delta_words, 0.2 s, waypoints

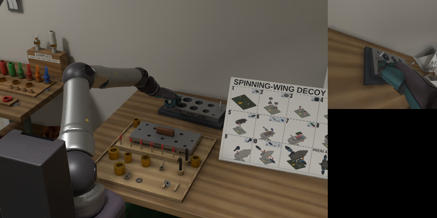R -2 912 1587, 7 100 5, 86 -9 50, 2, tips 51 87 77, 17 106 121, 8 101 125, -10 40 58, -14 33 65. Base. Camera 943, -1 49 87, 100 1 0

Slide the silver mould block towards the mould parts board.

R left 16 down 5 away 4 tipnear 1 ccw 2 tipleft 1 close 2t500500500i506473504m501483499r499497501l501502497 B500500500
